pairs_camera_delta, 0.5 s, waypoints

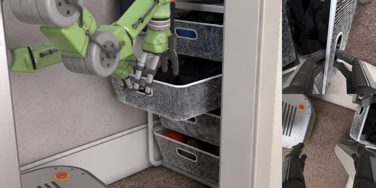R 44 -43 1312, -2 88 47, 56 -38 74, 126, tips 18 -74 147, 18 74 147, -18 74 147, -18 -74 147. L -4 -43 1584, 50 47 73, -43 86 -27, 0, tips 18 17 145, 18 3 142, -18 -2 143, -18 15 146. Camera 897, -2 -95 -30

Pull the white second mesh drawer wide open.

R: position x=+0 y=+1 z=-1 rotation rx=+0.1 ry=+0.0 rz=-0.1 | L: position x=-82 y=+16 z=-74 rotation rx=-15.1 ry=-3.6 rz=+13.0 thumb thumb_x=+0 thumb_y=-9 thumb_z=-4 index index_x=+0 index_y=+7 index_z=-4 middle middle_x=+0 middle_y=+8 middle_z=-5 ring ring_x=+0 ring_y=-9 ring_z=-4
